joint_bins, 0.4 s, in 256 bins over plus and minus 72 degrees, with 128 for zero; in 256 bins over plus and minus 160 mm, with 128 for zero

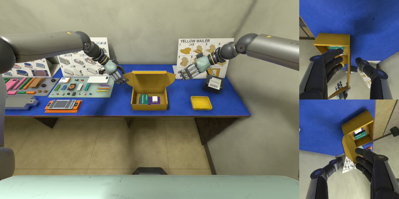R joints 106 50 -118 81 -34 44 -12, 658 -200 219, 14 73 -66, -91 36 20, 32, tips 0 -26 145, 23 24 147, 0 24 147, -23 23 147. L joints 105 32 -126 68 -38 46 -38, 680 162 161, 2 -56 -83, 100 -2 4, 32, tips 0 25 145, 23 -24 146, 0 -24 146, -23 -24 146. Torso joints 722. Base. Head 0 52. Camera 132 -1 641, 61 0 -79, 0 -100 0

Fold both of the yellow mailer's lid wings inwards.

136 108 112 112 124 138 96 65 128 128 128 128 128 128 128 128 128 128 128 128 126 127 129 128 129 127 128 65 128 128 128 128 128 128 128 128 128 128 128 128 128 128 128 128 128 128
